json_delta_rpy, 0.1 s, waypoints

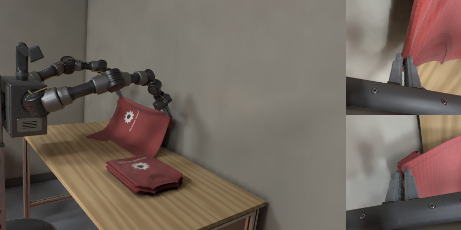R 806 -349 269, 57 -1 -82, -82 0 -57, 6. L 809 278 269, 58 0 -82, -82 0 -58, 6. Base. Camera -320 -1766 665, 62 75 -22, 78 -61 10

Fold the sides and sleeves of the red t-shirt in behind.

{"right": {"position": {"x": 0.0, "y": 0.0, "z": 40.0}, "rotation": {"roll": -0.1, "pitch": 0.0, "yaw": 0.0}}, "left": {"position": {"x": 0.0, "y": 0.0, "z": 40.0}, "grip": 0.07}}
